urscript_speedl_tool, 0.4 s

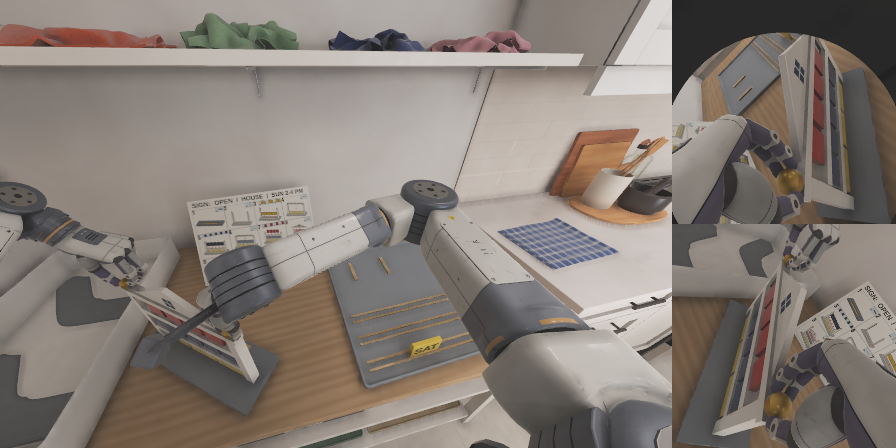R -202 404 233, -1 100 1, -78 -1 62, 20, tips 14 29 124, 24 64 125, 6 63 125, -10 43 56, -22 42 51. L -484 403 347, 0 100 0, -99 0 -11, 20, tips 15 -28 124, 24 -63 125, 6 -64 125, -10 -43 56, -22 -41 51. Base. Head -22 35. Camera 644, 0 57 82, 100 0 0

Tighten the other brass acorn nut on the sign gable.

speedl(in_tool([0.001, -0.001, 0.001, 0.01, -0.01, -0.34]), a=5) # right
rq_move(162) # right
set_thumb([0.002, -0.016, 0.000]) # right
set_index([-0.002, 0.020, 0.000]) # right
set_middle([0.000, 0.022, 0.000]) # right
set_ring([0.001, -0.003, 0.008]) # right
set_little([-0.001, -0.001, 0.007]) # right
speedl(in_tool([0.000, -0.002, -0.001, 0.01, 0.01, -0.33]), a=5) # left
rq_move(162) # left
set_thumb([0.000, 0.017, 0.001]) # left
set_index([0.001, -0.022, 0.000]) # left
set_middle([0.000, -0.019, 0.000]) # left
set_ring([0.000, 0.006, 0.011]) # left
set_little([-0.001, 0.002, 0.007]) # left
set_base([0.000, 0.000, 0.000])
set_head([0.00, 0.00])
